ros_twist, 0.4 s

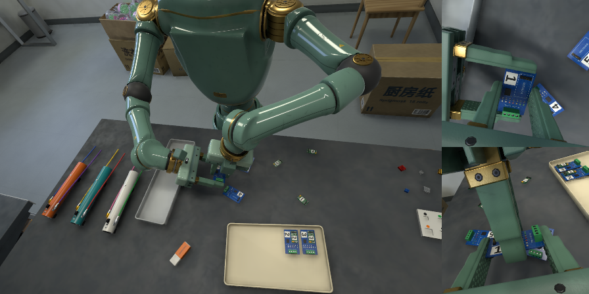R 548 170 70, -23 85 -48, 97 25 -1, 59. L 548 172 83, 10 -39 -92, -24 88 -40, 34. Camera 820 384 664, -49 -34 -80, -36 92 -17

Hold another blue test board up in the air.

right_twist: {linear: {x: -0.001, y: -0.001, z: 0.001}, angular: {x: 0.00, y: 0.00, z: 0.00}}
right_gripper: {position: 0.049}
left_twist: {linear: {x: -0.001, y: 0.000, z: -0.001}, angular: {x: 0.00, y: -0.01, z: 0.00}}
left_gripper: {position: 0.046}
